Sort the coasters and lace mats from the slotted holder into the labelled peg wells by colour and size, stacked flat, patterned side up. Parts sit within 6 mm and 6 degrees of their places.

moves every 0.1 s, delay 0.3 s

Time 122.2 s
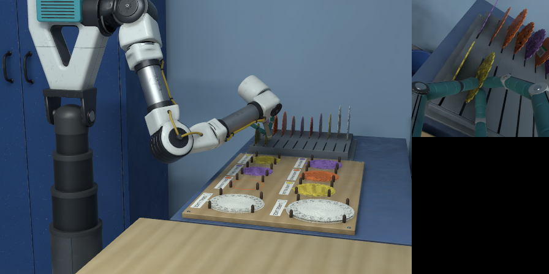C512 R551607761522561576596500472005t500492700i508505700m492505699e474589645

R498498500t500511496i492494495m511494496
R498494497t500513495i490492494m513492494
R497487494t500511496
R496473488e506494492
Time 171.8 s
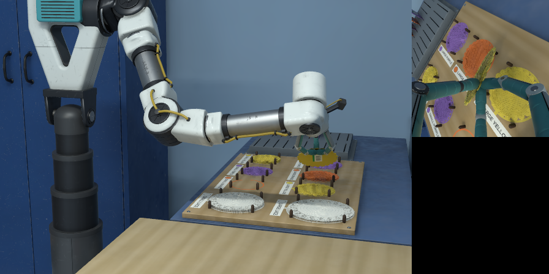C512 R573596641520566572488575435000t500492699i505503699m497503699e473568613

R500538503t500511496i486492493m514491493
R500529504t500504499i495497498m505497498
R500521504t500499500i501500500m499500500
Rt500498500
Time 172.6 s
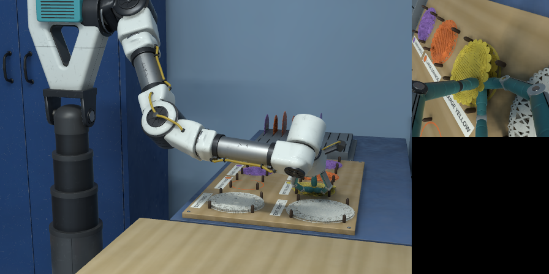C512 R571618634521566572482575436003t500491699i506505700m495505700e472571616

Rt500494501m493503501
Rt500499501i502501501m497501501
Rt500502500
R500499503m501499500
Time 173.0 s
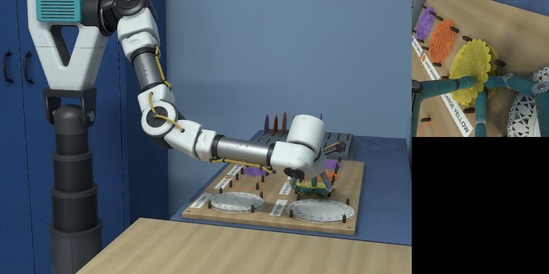C512 R571619634521566572482575436015t500485699i512507699m489507699e472571616

Rt500501500
hold
hold
hold
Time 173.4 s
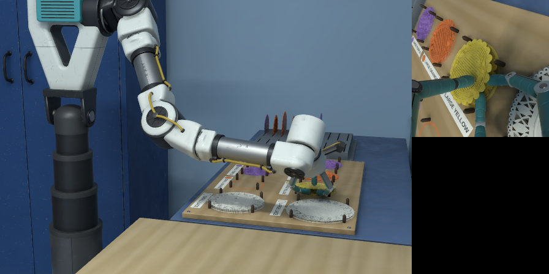C512 R571619634521566572482575436019t500484699i514508700m486508700e472571616

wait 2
R497498494
R495497487
R493494481
R494491483
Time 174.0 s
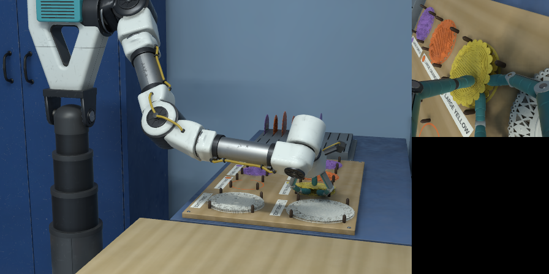C512 R571619634521566572482575436018t500484700i514508700m487508700e472571616

R499487500499499499500
R505484521499498498500e505504506
R510481543498495495500e506511513
R514478557498492491500e507514518
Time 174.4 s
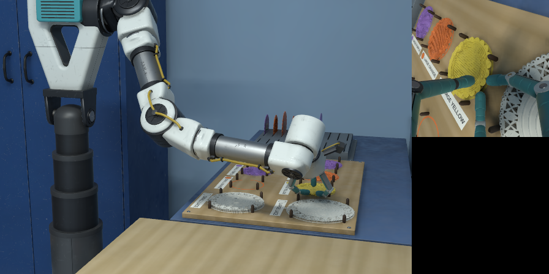C512 R570618629521566572482575436018t500484700i514508700m487508700e472569614

R515478564497489487500e509514519
R515479567497487485500e510513520
R515481569497486484500e512513521
R515483570497486483500e514512522
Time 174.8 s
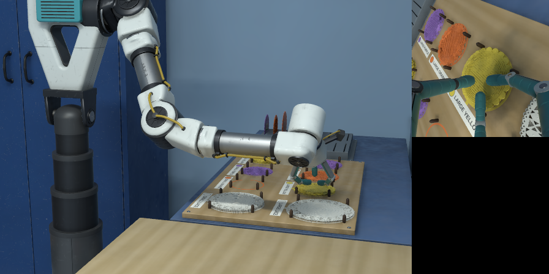C512 R572612639521567571488574434018t500484700i514508700m487508700e472572616

R515485570497486483500e516511523
R514486570496486483500e517510523
R514488570496486483500e519508524
R514489570496486483500e521507524
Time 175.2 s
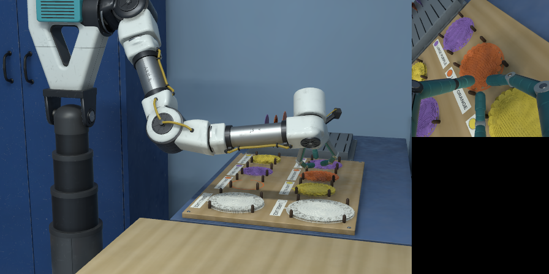C512 R578606662522566572512571431018t500484700i514508700m487508700e475576623

R514490570497486483500e522506525
R513490570497486483500e523505525
R513492570497486483500e524504526
R513492571496486483500e526502527
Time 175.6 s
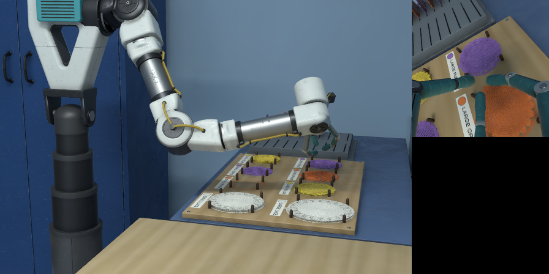C512 R583602685522565573537563432018t500484700i514508700m487508700e480579631

R513494571496486483500e527501529
R513494571496486483500e527499530
R512495570496486483500e527498531
R512495570497486483500e528496532
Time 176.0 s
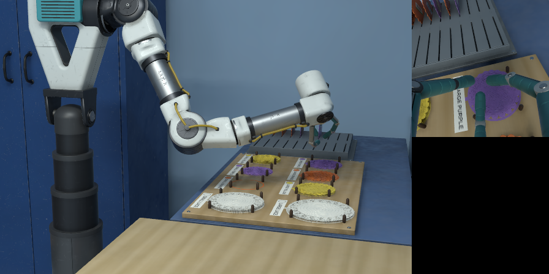C512 R588600709523564574559551438018t500484700i514508700m487508700e487581639

R512496570497486483500e528495533
R512498570497486484500e528493535
R512498570496486483500e528492537
R512499569496487483500e527490539
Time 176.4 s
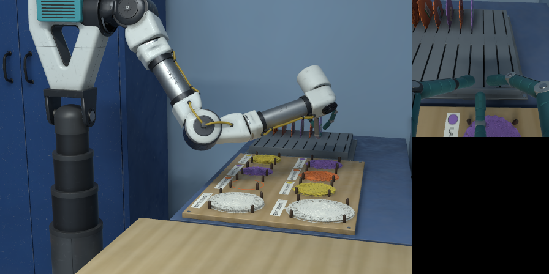C512 R593598733523563575578535447018t500484700i514508700m487508700e496581649

R512500569496487484500e526489542
R512501567497488485500e524488544
R511502562498491489500e521488543
R509503553499494492500e516490539
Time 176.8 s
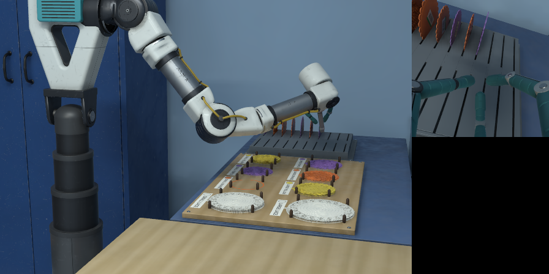C512 R597598758522562576590516460018t500484700i514508700m487508700e505578661

R506504538e511492531
R504505525e506495522
R501504512500500499500e503497513
hold
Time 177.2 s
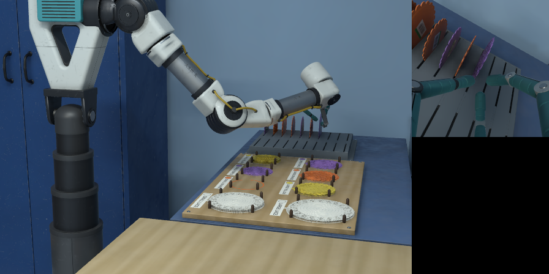C512 R601599779521561576596502471018t500484700i514508700m487508700e513574675

hold
hold
R499498499
hold
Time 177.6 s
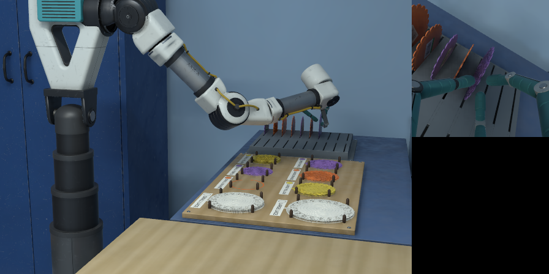C512 R603601786522561576596500472018t500484700i514508700m487508700e514573680

R500500502t500505500i496497500m505497500
R501504507
R501507510t500505500i495497500m505497500
R501506509t500505500i495498500m505497500
R501503506t500505500i495498500m505497500
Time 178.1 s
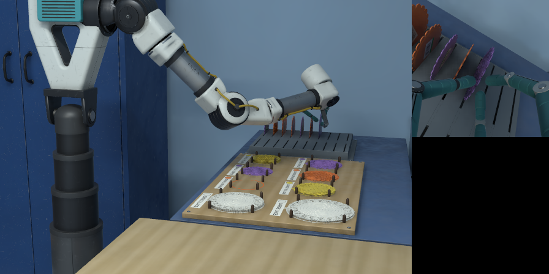C512 R603602787522561576596500472012t500487700i512507700m489506700e514573680

Rt500500499i495497500m501499500
Rt500499499i495496499
Rt500506498i495496497m506495497
Rt500511497i491494495m512493495
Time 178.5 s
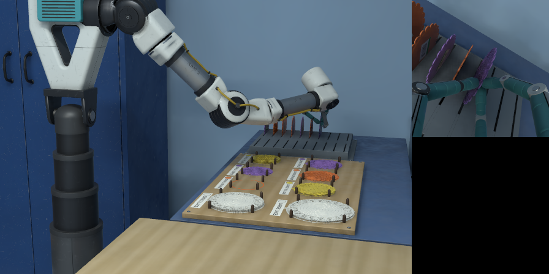C512 R604604789522561576596500472002t500492700i506505700m495504700e514573683

Rt500513496i488493494m515491493
R498495498i488492494
R497491496
R496479490m513491494
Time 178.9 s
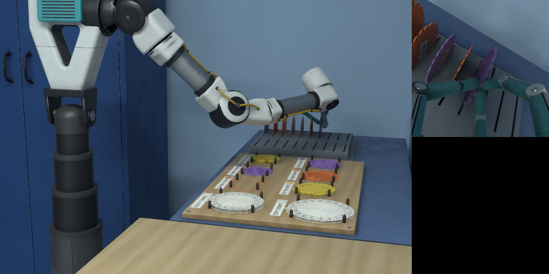C512 R604604790522561576596500472000t500492699i505504699m495503700e514573684

R494465484e504496487
R494463482
R495474488
hold
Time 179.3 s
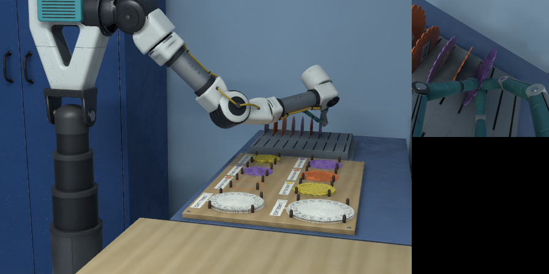C512 R603601788522561576596500472000t500493699i504503699m496503699e514573682

R499495499
R499497499
hold
hold
